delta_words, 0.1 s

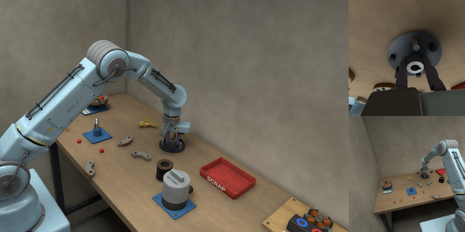R 32 607 961, -1 100 0, 100 1 -6, 30. Camera 633, 4 46 89, 100 -9 0

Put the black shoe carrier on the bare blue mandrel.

R left 4 up 21 away 1 cw 5 close 30
